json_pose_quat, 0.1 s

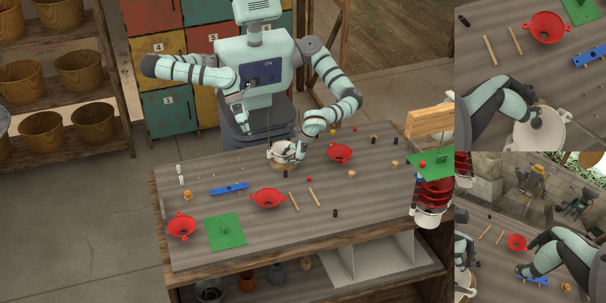R 468 -151 261, 0 35 -94, 96 -25 -10, 24, tips 13 14 105, 13 64 105, 5 37 63. L 458 -14 101, -65 -48 -58, -66 -1 75, 10, tips 13 -26 104, 20 -47 105, 6 -51 105. Base. Camera 1873 -493 1306, -78 14 -62, 24 97 -8
{"right": {"position": [0.468, -0.151, 0.261], "rotation": [0.142, -0.784, -0.596, -0.106], "gripper": 0.024, "thumb": [0.013, 0.014, 0.105], "index": [0.013, 0.064, 0.105], "middle": [0.005, 0.037, 0.063]}, "left": {"position": [0.458, -0.014, 0.101], "rotation": [0.440, 0.700, -0.549, -0.123], "gripper": 0.010, "thumb": [0.013, -0.026, 0.104], "index": [0.020, -0.047, 0.105], "middle": [0.006, -0.051, 0.105]}, "base": [0.000, 0.000, 0.000]}

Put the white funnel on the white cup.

{"right": {"position": [0.475, -0.135, 0.222], "rotation": [0.199, -0.746, -0.617, -0.151], "gripper": 0.018, "thumb": [0.012, 0.014, 0.105], "index": [0.013, 0.061, 0.105], "middle": [0.005, 0.037, 0.062]}, "left": {"position": [0.470, -0.002, 0.119], "gripper": 0.022, "thumb": [0.013, -0.021, 0.104], "index": [0.020, -0.055, 0.105], "middle": [0.006, -0.055, 0.105]}}
